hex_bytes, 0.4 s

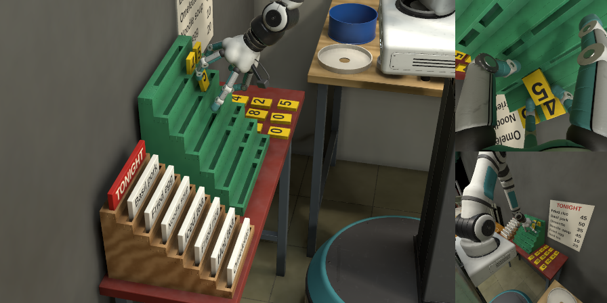R -46 952 1657, -64 75 15, -74 -66 16, 67, tips 0 -39 145, 98 -32 140, 27 34 146, -26 33 146, -98 -32 141. Base. Camera 1191, -1 58 82, 100 1 0

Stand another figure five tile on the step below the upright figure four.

80C7BF81B80080080097D800800800800800800800800800800800800800800800800800800
